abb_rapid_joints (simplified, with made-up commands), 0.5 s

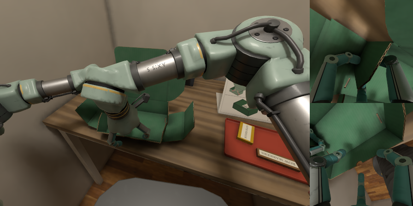R joints 115 -9 -97 102 -113 97 57, 385 139 884, 29 -2 -96, -88 -40 -26, 81, tips 0 -49 147, 42 25 147, -42 24 147. L joints 91 52 -89 107 -130 93 -5, 548 259 811, 31 -7 -95, 79 -54 29, 0, tips 0 8 131, 10 -5 133, -5 -1 131. Torso joints 202. Base. Head 8 38. Camera 110 15 1250, 77 11 -63, 14 -99 0
T_ROB_R: MoveAbsJ [115.1,-9.5,-97.3,101.8,-113.0,96.8,57.5], v10, fine, tool0;
T_ROB_R: g_MoveTo 81.4;
T_ROB_R: Set_thumb [0.0,-48.9,146.6];
T_ROB_R: Set_index [41.9,24.6,146.5];
T_ROB_R: Set_middle [-42.4,23.8,146.6];
T_ROB_L: MoveAbsJ [90.8,51.8,-89.0,107.3,-129.8,93.3,-5.0], v10, fine, tool0;
T_ROB_L: g_MoveTo 0.1;
T_ROB_L: Set_thumb [0.0,7.6,131.0];
T_ROB_L: Set_index [10.2,-4.7,132.8];
T_ROB_L: Set_middle [-5.2,-1.2,131.4];
Set_torso [202.0];
Set_base [0.0,0.0,0.0];
Set_head [8.3,38.5];

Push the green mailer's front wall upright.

T_ROB_R: MoveAbsJ [114.9,-10.7,-98.0,103.6,-114.6,96.0,57.6], v30, fine, tool0;
T_ROB_R: g_MoveTo 81.2;
T_ROB_R: Set_thumb [0.0,-49.4,146.4];
T_ROB_R: Set_index [42.6,23.4,147.2];
T_ROB_R: Set_middle [-42.3,23.3,146.9];
T_ROB_L: MoveAbsJ [90.5,51.8,-89.1,107.1,-129.7,93.2,-5.0], v10, fine, tool0;
T_ROB_L: g_MoveTo 8.9;
T_ROB_L: Set_thumb [0.0,-6.5,119.9];
T_ROB_L: Set_index [-13.0,7.2,111.5];
T_ROB_L: Set_middle [13.7,7.9,112.4];
Set_head [8.4,38.5];
